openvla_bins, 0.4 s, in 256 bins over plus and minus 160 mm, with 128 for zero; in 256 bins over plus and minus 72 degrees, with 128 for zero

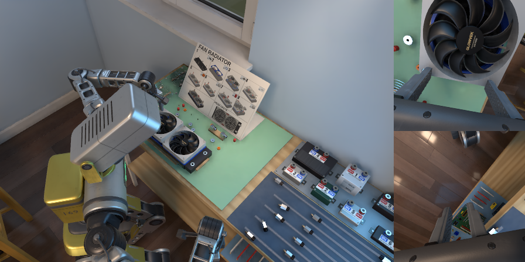R 38 397 992, 0 61 79, -8 -79 61, 27. L -204 -78 1403, 0 62 79, -70 57 -44, 94. Base. Camera 1938, 0 -62 -79

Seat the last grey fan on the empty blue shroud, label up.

128 128 128 128 128 128 62 129 118 118 127 129 128 218 128 128 128
